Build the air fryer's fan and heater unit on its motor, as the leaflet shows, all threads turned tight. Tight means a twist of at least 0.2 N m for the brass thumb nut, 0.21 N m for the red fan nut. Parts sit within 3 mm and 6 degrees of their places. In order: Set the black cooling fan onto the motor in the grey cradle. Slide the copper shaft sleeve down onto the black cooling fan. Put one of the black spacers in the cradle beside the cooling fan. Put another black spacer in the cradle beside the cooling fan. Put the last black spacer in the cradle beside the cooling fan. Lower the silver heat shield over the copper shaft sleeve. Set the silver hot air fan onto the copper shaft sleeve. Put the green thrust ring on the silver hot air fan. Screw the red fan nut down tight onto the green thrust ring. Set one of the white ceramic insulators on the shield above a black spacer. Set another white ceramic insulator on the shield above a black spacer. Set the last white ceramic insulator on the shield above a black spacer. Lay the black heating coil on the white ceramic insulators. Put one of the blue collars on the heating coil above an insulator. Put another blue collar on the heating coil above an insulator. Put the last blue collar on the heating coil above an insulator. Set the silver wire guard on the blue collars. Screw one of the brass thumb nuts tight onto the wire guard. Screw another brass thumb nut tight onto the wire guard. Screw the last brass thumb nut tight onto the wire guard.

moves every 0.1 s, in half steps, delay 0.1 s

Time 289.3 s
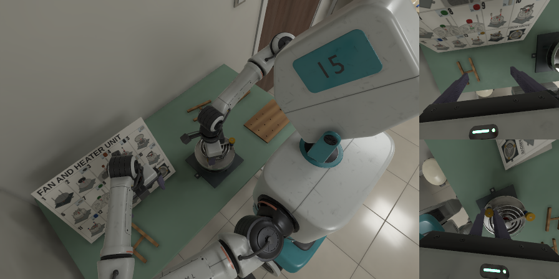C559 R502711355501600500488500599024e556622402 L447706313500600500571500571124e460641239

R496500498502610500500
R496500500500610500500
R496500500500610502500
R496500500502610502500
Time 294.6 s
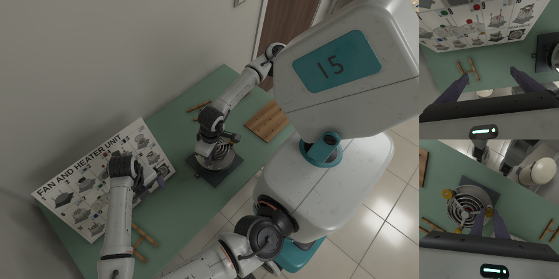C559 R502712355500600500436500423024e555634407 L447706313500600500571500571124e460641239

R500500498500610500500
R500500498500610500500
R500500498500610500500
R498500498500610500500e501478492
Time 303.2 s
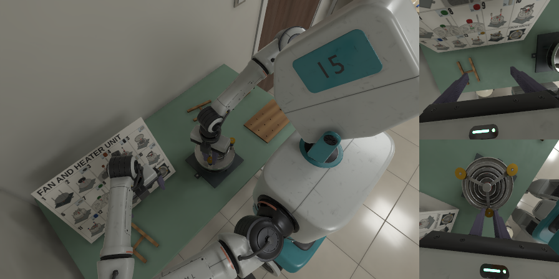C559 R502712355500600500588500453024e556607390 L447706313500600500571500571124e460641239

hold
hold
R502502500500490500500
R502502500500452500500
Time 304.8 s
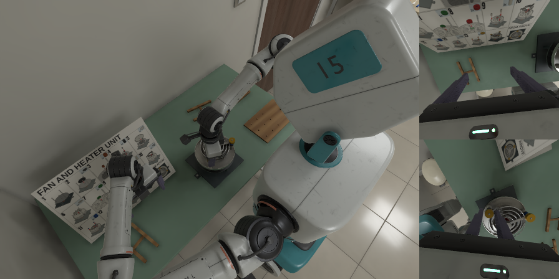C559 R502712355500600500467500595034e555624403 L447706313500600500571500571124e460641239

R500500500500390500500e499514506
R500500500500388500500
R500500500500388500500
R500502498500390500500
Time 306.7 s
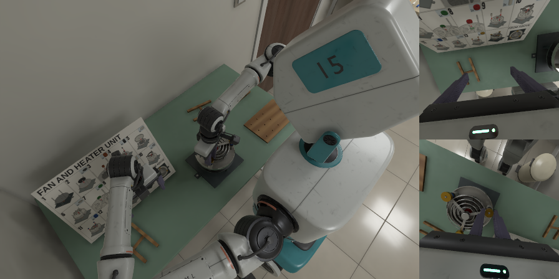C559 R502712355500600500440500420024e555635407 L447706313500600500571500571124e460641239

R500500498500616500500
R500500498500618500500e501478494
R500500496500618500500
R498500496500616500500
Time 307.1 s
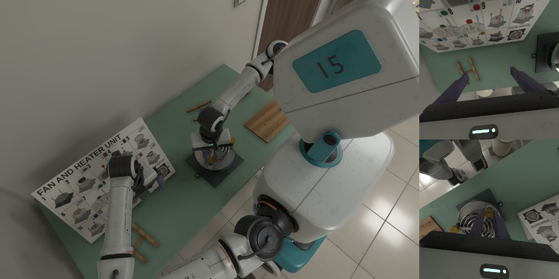C559 R502712355500600500400500508024e555630406 L447706313500600500571500571124e460641239

R498500496500616500500
R498500496500618500500
R498500498500618502500e501472488
R496500498500616502500
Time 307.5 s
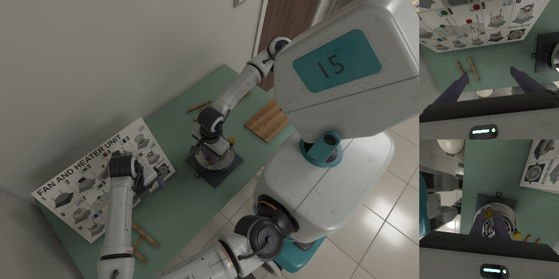C559 R502712355501600500435500576024e555627405 L447706313500600500571500571124e460641239

R496500498500612502500
R496500498500592502500
R496500498500568502500
R496500498500544502500
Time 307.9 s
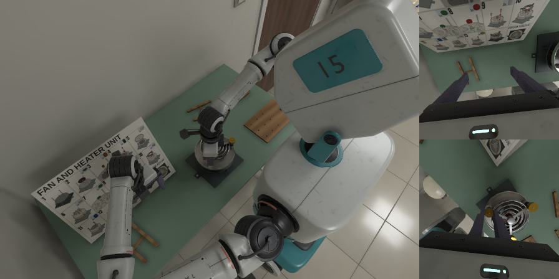C559 R502712355500600500516500599024e555622402 L447706313500600500571500571124e460641239

R496500500500528500500
R496500500500522500500
R500500500500496500500
hold
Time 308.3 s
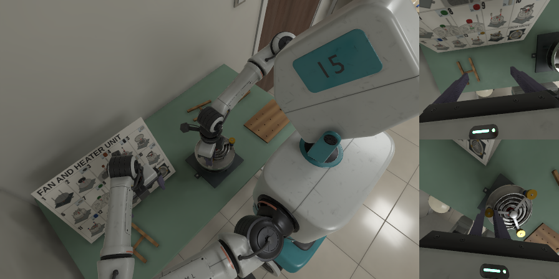C559 R502712355501600500534500594024e555621401 L447706313500600500571500571124e460641239

hold
hold
hold
R500500500500512500500
R500500500500524502500
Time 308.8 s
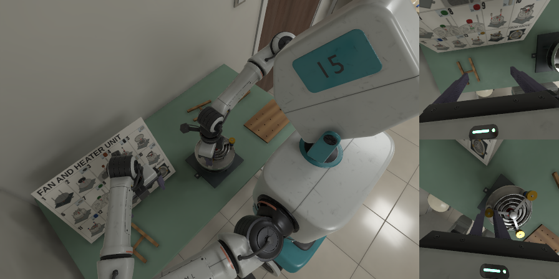C559 R502712355500600500530500595024e555621402 L447706313500600500571500571124e460641239

R500500500500520502500
R500500500500508500500
hold
hold
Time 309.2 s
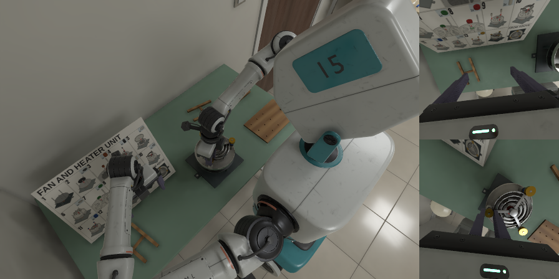C559 R502712355500600500540500592024e556620401 L447706313500600500571500571124e460641239

R500500500500526500500
R500500500500548500500
R500500500500556500500
R500500500500554500500
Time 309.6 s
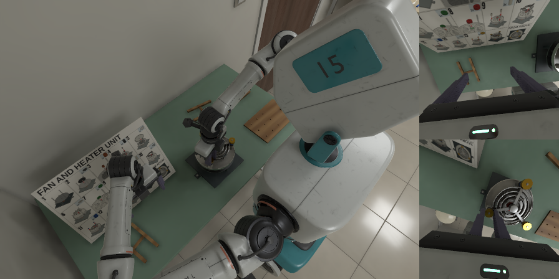C559 R502712355500600500559500581024e556619401 L447706313500600500571500571124e460641239

R500500500500486500500
hold
hold
hold
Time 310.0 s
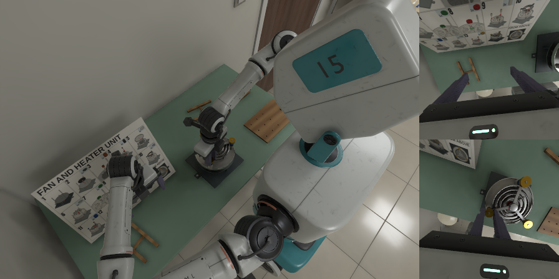C559 R502712355500600500559500581024e556619401 L447706313500600500571500571124e460641239

hold
R500500500500512500500
R500500500500522500500
R500500500500518500500
R500500500500510500500
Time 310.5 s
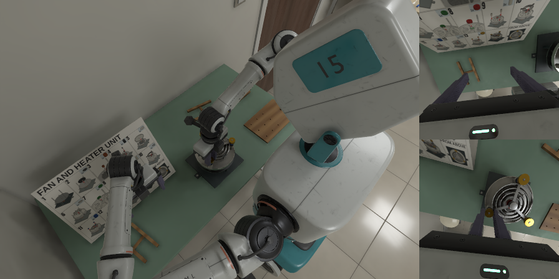C559 R502712355500600500565500576025e556619400 L447706313500600500571500571124e460641239

hold
hold
R500500500500504500510
R500500500500504500508
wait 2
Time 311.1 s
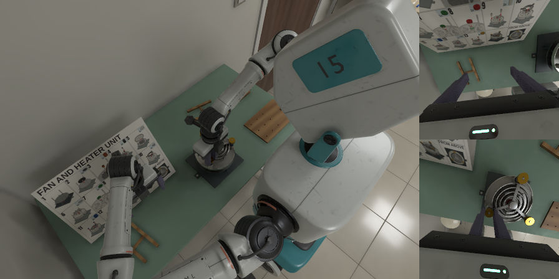C559 R502712355500600500566500575025e556618400 L447706313500600500571500571124e460641239

hold
R500500500500502500500
R500494500
R500482500
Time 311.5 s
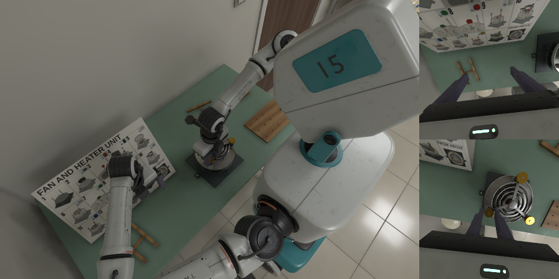C559 R502712355500600500567500574032e556618400 L447706313500600500571500571124e460641239

R507472509
R523468524
R543468544
R563474564
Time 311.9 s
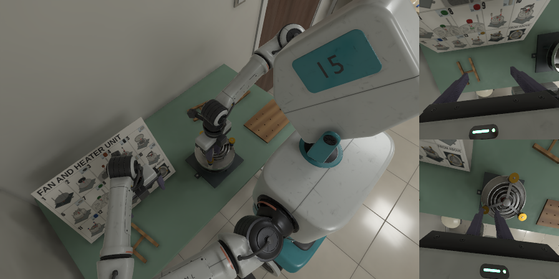C559 R507705360499600500567500574032e563614405 L447706313500600500571500571124e460641239

R575482577
R577484580
R577484582
R579484582e601492545
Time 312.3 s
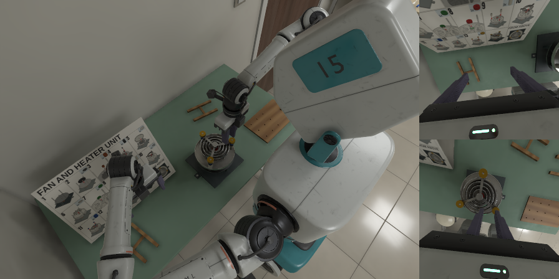C559 R522701375499600500567501574032e577611416 L447706313500600500571500571124e460641239

R579484580
R579484580
R570486573
R557488558
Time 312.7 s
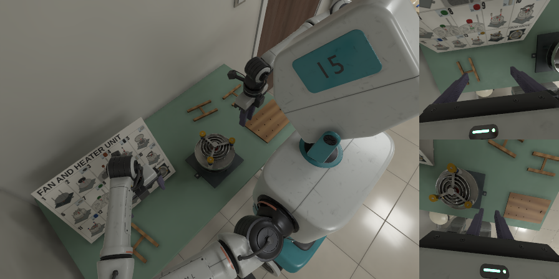C559 R541698395499600499568501574032e607613428 L447706313500600500571500571124e460641239

R541492542
R525496527
R514498515
R507498507
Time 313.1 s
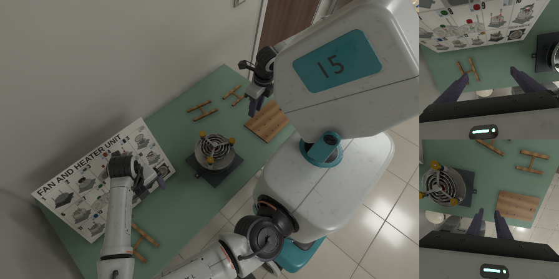C559 R547696401499600500567501574032e615615429 L447706313500600500571500571124e460641239

hold
hold
hold
hold
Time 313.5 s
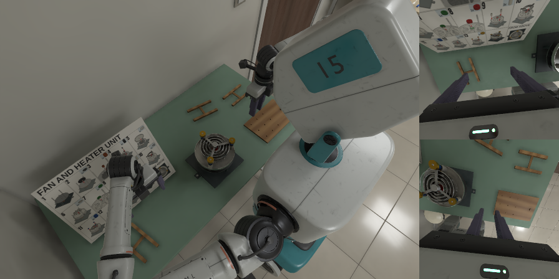C559 R547696402500600500567500574032e616615429 L447706313500600500571500571124e460641239

hold
hold
hold
hold
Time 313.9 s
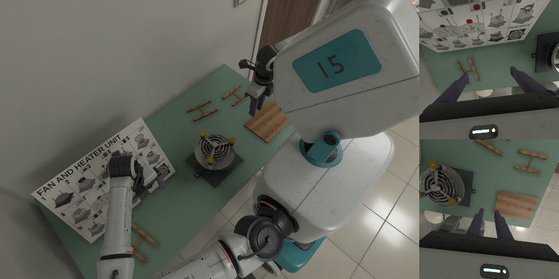C559 R547696402500600500567500574032e616615429 L447706313500600500571500571124e460641239

done
